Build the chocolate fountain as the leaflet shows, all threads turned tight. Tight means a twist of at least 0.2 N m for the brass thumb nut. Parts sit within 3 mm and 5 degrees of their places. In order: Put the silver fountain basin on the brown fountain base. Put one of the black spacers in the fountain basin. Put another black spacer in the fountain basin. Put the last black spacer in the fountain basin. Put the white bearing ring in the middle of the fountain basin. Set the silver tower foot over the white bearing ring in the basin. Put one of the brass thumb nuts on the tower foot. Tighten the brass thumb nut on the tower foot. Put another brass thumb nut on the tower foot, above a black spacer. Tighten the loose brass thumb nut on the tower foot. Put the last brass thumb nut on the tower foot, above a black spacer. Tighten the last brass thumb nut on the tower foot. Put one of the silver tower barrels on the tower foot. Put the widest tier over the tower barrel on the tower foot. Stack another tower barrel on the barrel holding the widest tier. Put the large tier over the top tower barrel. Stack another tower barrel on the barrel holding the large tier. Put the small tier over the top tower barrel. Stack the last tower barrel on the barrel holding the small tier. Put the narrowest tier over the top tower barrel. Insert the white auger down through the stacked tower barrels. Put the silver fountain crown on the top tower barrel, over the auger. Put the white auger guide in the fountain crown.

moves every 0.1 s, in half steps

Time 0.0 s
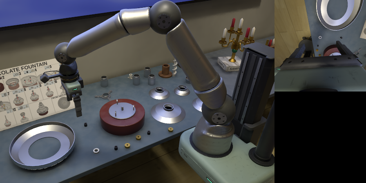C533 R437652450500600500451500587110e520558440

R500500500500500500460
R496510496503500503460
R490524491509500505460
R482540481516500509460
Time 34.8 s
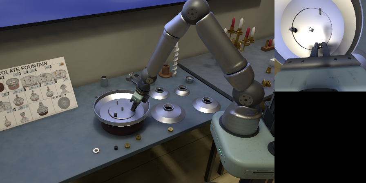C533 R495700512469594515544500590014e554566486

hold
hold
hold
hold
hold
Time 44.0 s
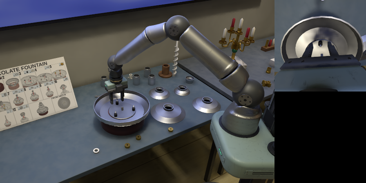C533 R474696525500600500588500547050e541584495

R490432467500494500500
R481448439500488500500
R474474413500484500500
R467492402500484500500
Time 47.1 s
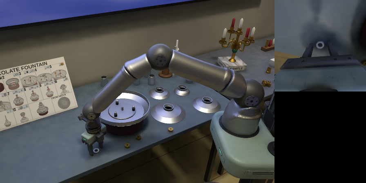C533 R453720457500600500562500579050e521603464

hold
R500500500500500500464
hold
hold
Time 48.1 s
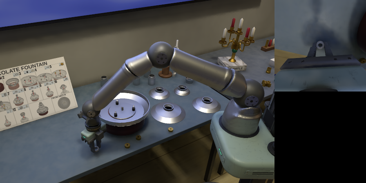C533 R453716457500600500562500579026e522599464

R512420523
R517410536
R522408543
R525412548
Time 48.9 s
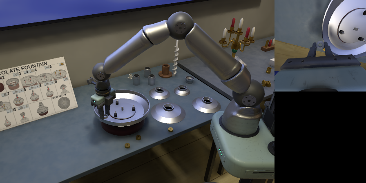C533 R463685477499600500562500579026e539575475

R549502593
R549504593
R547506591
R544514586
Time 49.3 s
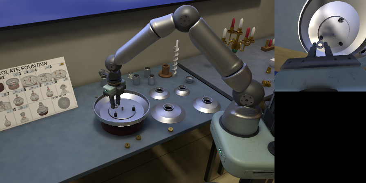C533 R475685500499600500562500579026e546572485

R539524579
R526534552
R512538523
R503526505
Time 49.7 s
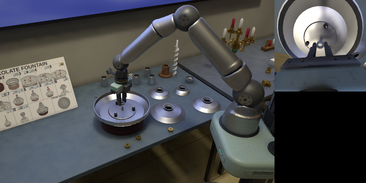C533 R481692512500600500562500579026e547575491

hold
hold
hold
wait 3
R500508500
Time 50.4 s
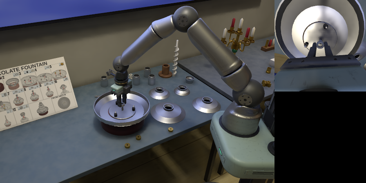C533 R481693512500600500562500579026e547575492

R500518500
R500526500
R500530500
R500528500
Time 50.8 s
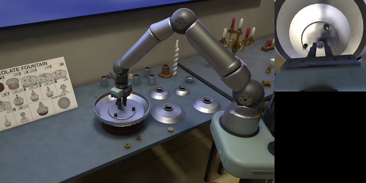C533 R481698512500600500562500579026e544578492

R500522500
R500512500
hold
hold
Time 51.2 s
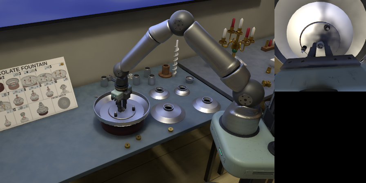C533 R481701512500600500562500579026e543579493

R500502500500500500515
hold
hold
hold
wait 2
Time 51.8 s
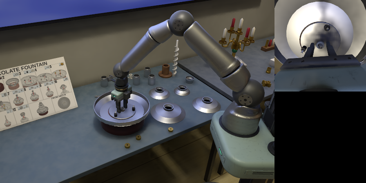C533 R481701512500600500562500579041e543580493

R500480500500500500520
R500456502
R495436513502498502500e528474502
R486432530504494503500e529478508
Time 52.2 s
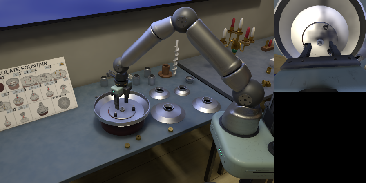C533 R480693513499600501561500579061e547575492

R472448560505490507500e515496517
R461470584508486512500
R456488597508486512500
R454494597507484514500
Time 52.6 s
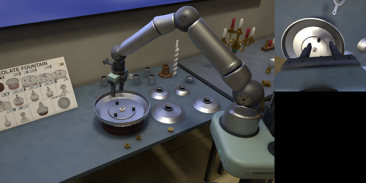C533 R473685530492600505554500584061e548578498

R454498599509484514500
R454502597509486514500
R455518593507486516500
R458536588507486514500
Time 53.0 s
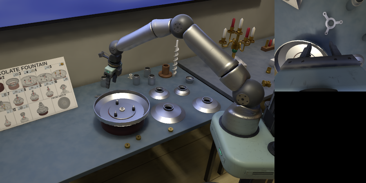C533 R463686551480598509543500590061e547589508

R462556576506488513500
R467572565506488511500
R472580560504490511500
R474578548504492509500
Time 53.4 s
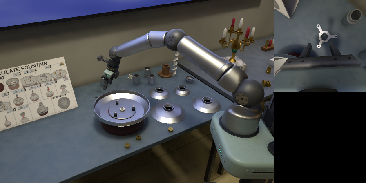C533 R455700567472595510535500594061e543609518

R482566537503494507500
R487546522503496507500
R494524511
hold
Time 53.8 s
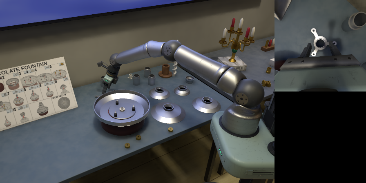C533 R453711573468594511532500595061e542621520

hold
hold
hold
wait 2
R498516500
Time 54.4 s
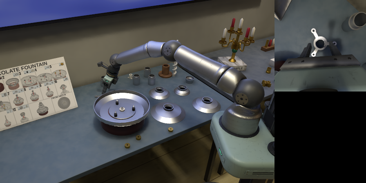C533 R452711573467594511532500595061e542621520

R498532500498502500500
R500538500
R500528500500500500500
R500516500
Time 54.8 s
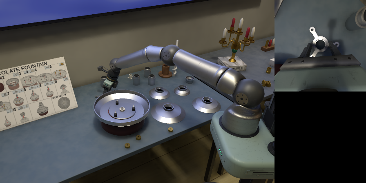C533 R452718572468594511532500595061e541627520

hold
hold
hold
R500500500500500500466
hold
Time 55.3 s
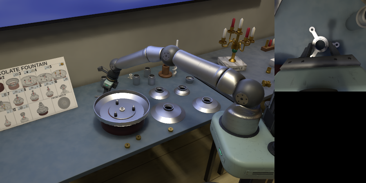C533 R452718573468594511532500595042e541627520

hold
hold
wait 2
R500482500
R500458498
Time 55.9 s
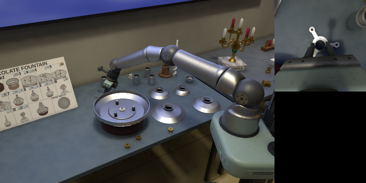C533 R452717572468594511532500595041e541626520

R504432493500504500500
R507418487500508500500
R510408480500512500500
R513404474500516500500e516408479
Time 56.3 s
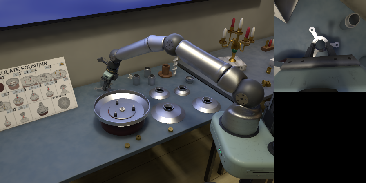C533 R454700570468594513538500593041e543610518

R514404468500518500500e520410473
R518412461498520498500
R527444438498532498500
R537478418500544500500
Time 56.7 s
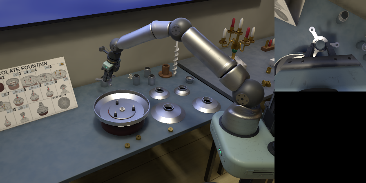C533 R458683560472594518554500584041e547590509

R542496411500548500500
R544498411500550500500
R544498411500550498500
R543498409500550498500
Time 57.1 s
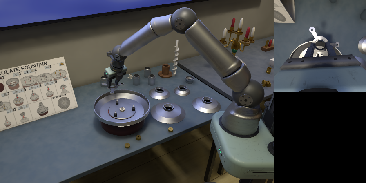C533 R468682540480594528582500558041e545575488

R543500409500550500500
R543502409500550500500
R540508412498548498500
R536514420498544498500
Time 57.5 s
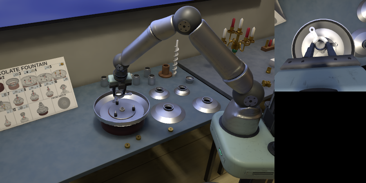C533 R477683520492594533597501523041e543570468

R525524446500530500500
R514530472500514500500
R504522491
hold
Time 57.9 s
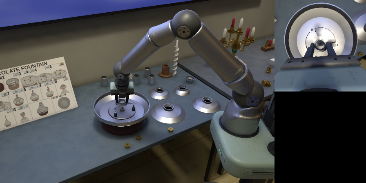C533 R481688512497594533600500509041e541571461

R500500500500500500500
hold
hold
hold
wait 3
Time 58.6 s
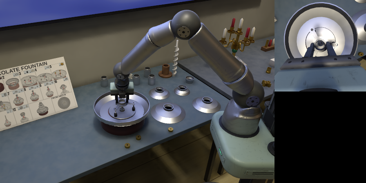C533 R481688512497594533600500509041e541571461

R500506500502500498500
R500514500
R500522498
R500524500
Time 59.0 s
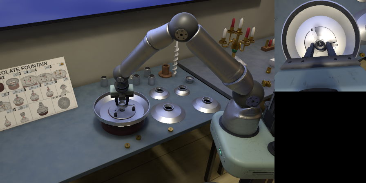C533 R481692512497594534600500509041e539573460

R500522500
R500516500
R500508500
hold
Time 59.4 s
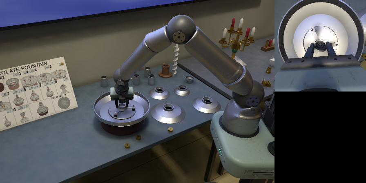C533 R481695512497594534600500509041e537575460

hold
R500502500500500500513
hold
hold
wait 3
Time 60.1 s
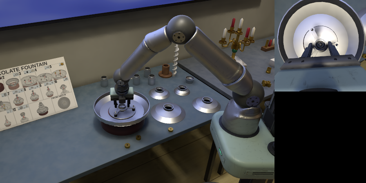C533 R481695512497594534600500509054e537575460

R500480500500500500494
R500460498500496500500
R500454488498478500500
R500462478496460499500e544458523
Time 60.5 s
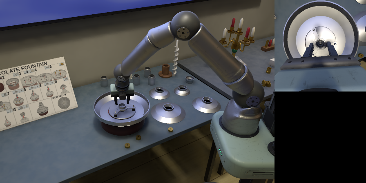C533 R481688511495594533599500516048e542570461

R502476470494446499500
R501490465493438496500
R501498464493434495500
R503498464495434495500
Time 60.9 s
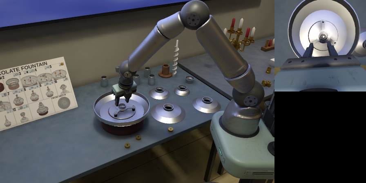C533 R481685504484596524581499558048e550564468

R503498462495434497500
R503498462493434495500
R505498464495434493500
R505498464497434493500
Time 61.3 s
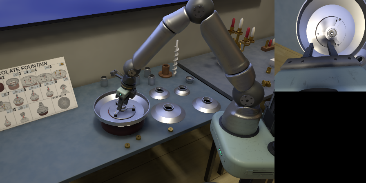C533 R482685495479597510542500591048e556562478

R505498462497434493500
R507500463498436491500
R507500463500436492500
R507502465500434492500
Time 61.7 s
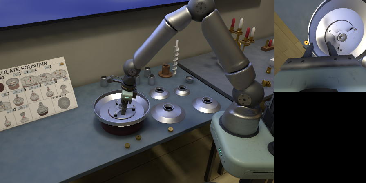C533 R484684487482598500493499600048e558563486

R507502467500434492500
R507500467501434494500
R509500465503434495500e497514524
R509502465504436493500e494514521
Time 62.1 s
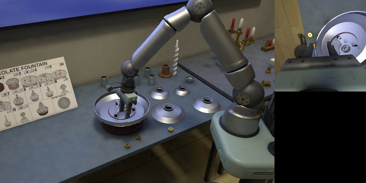C533 R485684479489599493445500583048e558566492

R509502467505436495500e491514515
R509500467505434495500
R508500469507434495500
R506504469507436497500
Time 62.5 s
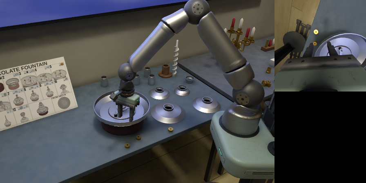C533 R487685472497600494411500546048e556568494

R506516469507436497500
R506536471507438497500
R503562476504450499500
R503578484504466501500
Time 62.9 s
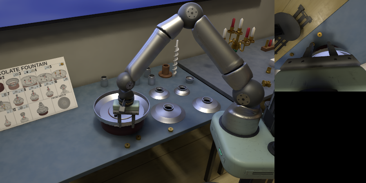C533 R488693466500600498400500502048e550574494

R502572490502480500500
R502550492502488500500
R500524498
hold
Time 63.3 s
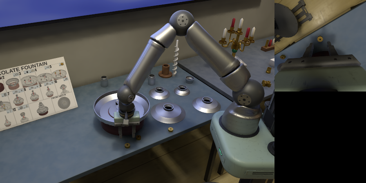C533 R489704464500600500400500491048e544580493

hold
R502500500
hold
hold
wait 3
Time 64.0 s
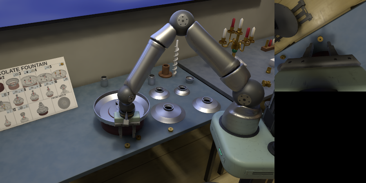C533 R489704464500600500400500491048e544579493

R500514500
R500528500
R498536500
R500540500
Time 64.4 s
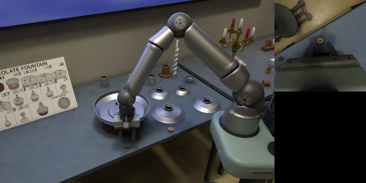C533 R489709464500600500400500492048e541582493

R500542500e481530504
R500542500e481530504
R500534502
R500524500
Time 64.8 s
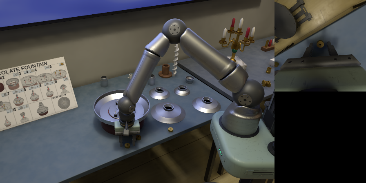C533 R489718464500600500400500491048e537588493

R500512498
hold
hold
hold
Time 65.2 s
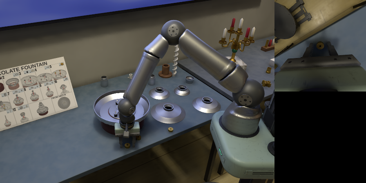C533 R489720464500600500400500491048e536589493

R500500502500500500464
hold
R500500500
hold
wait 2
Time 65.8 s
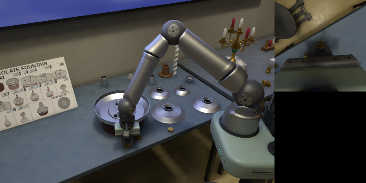C533 R489720464500600500400500491025e536589493

R500482500
R500460500
R500438502
R497424504
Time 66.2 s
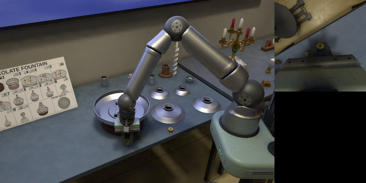C533 R489712464500600500400500491025e540584494

R496412507498498500500
R496406511498494500500
R493406517500492500500
R487416526500490498500
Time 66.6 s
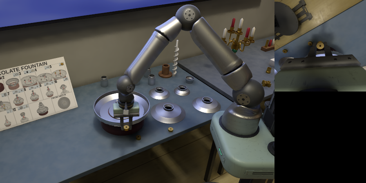C533 R488691467499600499401499488025e551574495

R475444552500482498500
R466476579500474500500e513522547
R462496588500472500500
R460504588500470500500
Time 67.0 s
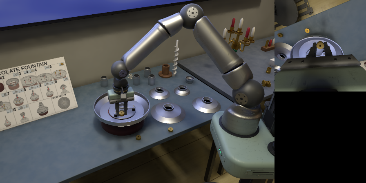C533 R481684482500600499404500471025e554577504

R461510582500470500500
R467516575500474502500
R477524553502482502500
R489528526502492500500
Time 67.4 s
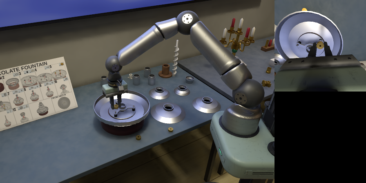C533 R474687498500600499412500453025e552585511

R496520509
hold
hold
hold
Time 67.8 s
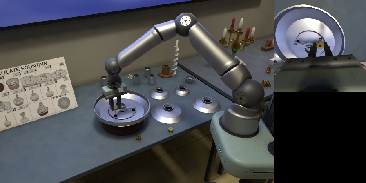C533 R473690499500600500412500452025e552587512

hold
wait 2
R498508500
R498518500
R500522500
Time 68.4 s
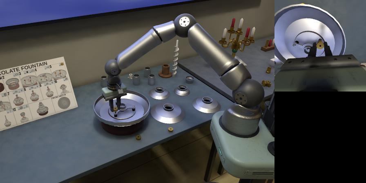C533 R473691499500600500412500452025e551588512

R502520500
R500512500500498500500
hold
hold
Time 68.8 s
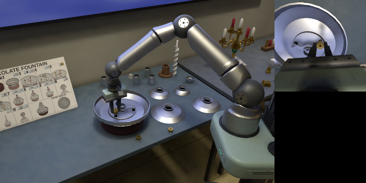C533 R473694499500600500413500452025e550589512

R500502500500546500500
R500502500500592500500e494484480
R500502500500606500500
R500502500500606500500
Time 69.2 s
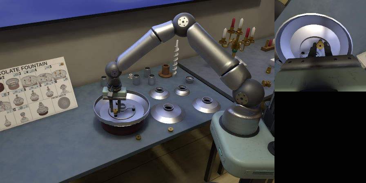C533 R473694499500600500401500515025e549586508

R500502500500606500500
R500502500500606500500
R500502500500606500500
R500502500500608500500
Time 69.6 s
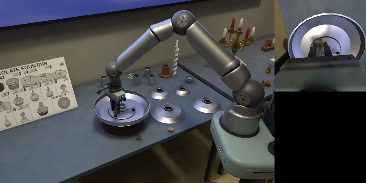C533 R473694499499600500443500582025e546582500

R500502500500608500500e488490469
R500502500500606498500
R500502500500606500500
R500502500500606500500
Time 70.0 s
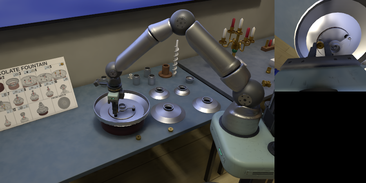C533 R473694499499600500522500597025e544579493

R500502500500606500500
R500502500500606500500
R500502500500606500500
R500502500500606500500e488498469
